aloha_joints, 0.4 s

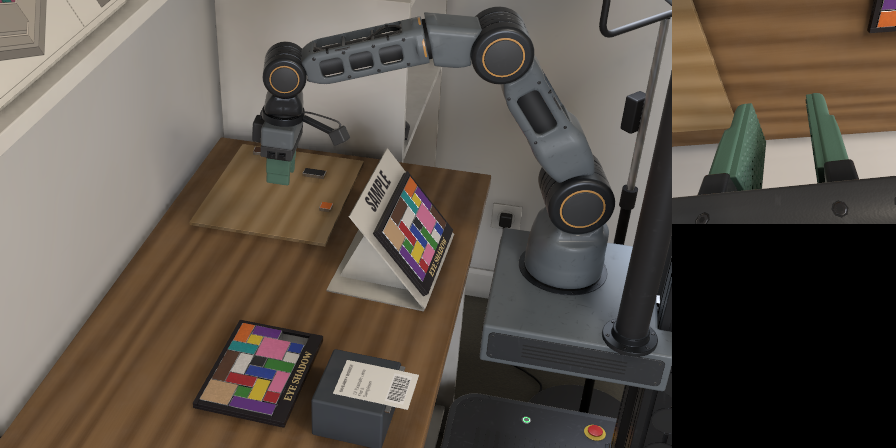R joints -15 24 80 0 73 9, 551 128 240, 6 2 -100, -9 100 1, 32. Torso joints 415. Base. Camera 110 1479 1111, 20 -80 -57, -97 -25 1
[-0.256, 0.415, 1.391, -0.001, 1.272, 0.164, 0.34, 0.415, 0.000, 0.000, 0.000]

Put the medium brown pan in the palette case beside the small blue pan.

[-0.122, 0.522, 1.194, 0.024, 1.458, 0.504, 0.34, 0.415, 0.000, 0.000, 0.000]
